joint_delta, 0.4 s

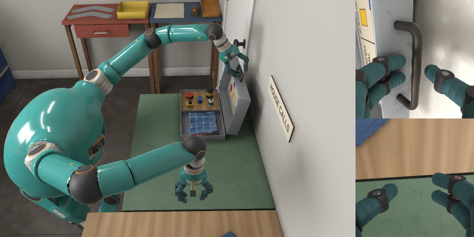R joints 143 65 -106 83 -63 85 32, 580 -215 156, 0 -1 -100, -99 -16 0, 40, tips 0 -29 145, 12 28 147, -12 28 147. L joints 138 78 -94 65 -87 71 27, 716 416 267, 56 10 -82, 81 13 57, 22, tips 0 20 146, 12 -18 147, -12 -18 147. Torso joints 356. Base. Camera 649 -796 1014, -14 74 -66, 98 17 -2

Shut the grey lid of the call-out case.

R500499500499500500500501t500500500i500501500m500500500 L498499500498500498500495t500496500i500504500m500504500
